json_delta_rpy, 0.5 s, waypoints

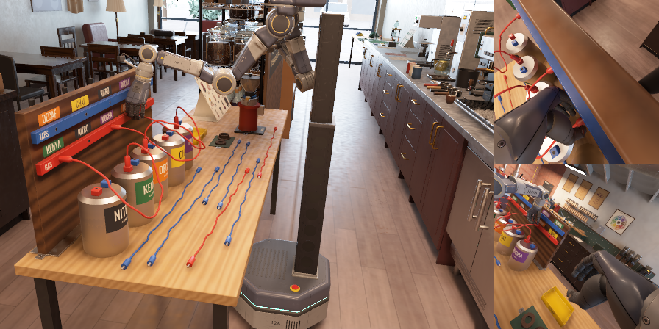R 292 -271 398, 37 30 -88, 78 41 47, 26, tips 15 26 124, 21 67 125, 4 67 125, -12 68 121, -28 70 109. L 621 311 288, 18 -45 -88, -11 -89 44, 27, tips 15 -26 124, 21 -68 125, 4 -68 125, -12 -68 122, -28 -69 110. Base. Camera -53 1833 734, 13 -92 -37, -99 -16 4

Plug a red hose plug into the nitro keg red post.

{"right": {"position": {"x": 0.1, "y": 0.2, "z": 0.0}, "thumb": {"thumb_x": -0.2, "thumb_y": -0.5, "thumb_z": -0.1}, "index": {"index_x": 0.0, "index_y": -0.2, "index_z": 0.0}, "middle": {"middle_x": 0.0, "middle_y": -0.1, "middle_z": -0.1}, "ring": {"ring_x": 0.0, "ring_y": 0.2, "ring_z": 0.0}, "little": {"little_x": 0.7, "little_y": -0.7, "little_z": 0.0}}, "left": {"position": {"x": -65.1, "y": -0.3, "z": 64.0}, "rotation": {"roll": 3.8, "pitch": -10.1, "yaw": -11.5}, "grip": 0.27, "thumb": {"thumb_x": -0.1, "thumb_y": -0.2, "thumb_z": 0.0}, "index": {"index_x": 0.0, "index_y": 0.3, "index_z": 0.7}, "middle": {"middle_x": -0.3, "middle_y": -0.3, "middle_z": 0.3}, "ring": {"ring_x": 0.1, "ring_y": -0.5, "ring_z": -0.5}, "little": {"little_x": 0.0, "little_y": -0.2, "little_z": 0.0}}, "base": {"forward": 0.1, "left": 0.0, "turn_left": 0.0}}
